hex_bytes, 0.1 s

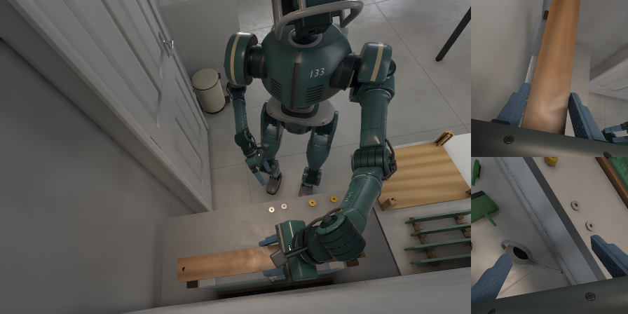R -21 1031 456, 42 68 -60, -23 -56 -80, 110. L -23 611 62, -64 76 -7, -11 -1 99, 53. Base. Camera 1076, -14 87 48, 99 16 0

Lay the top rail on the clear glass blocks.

8008008008008008000007E77E381D8008008009F6800800800
